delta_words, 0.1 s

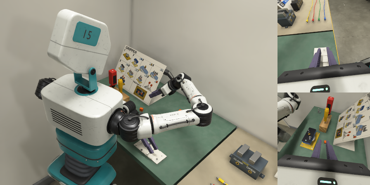R 121 878 1198, -57 71 42, 59 0 81, 21. L 119 1000 874, 54 69 -49, -67 0 -74, 25. Base. Camera 1068, 2 59 81, 100 -4 0

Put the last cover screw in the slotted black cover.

R right 0 L right 7 down 13 near 7 tipaway 0 B500500500
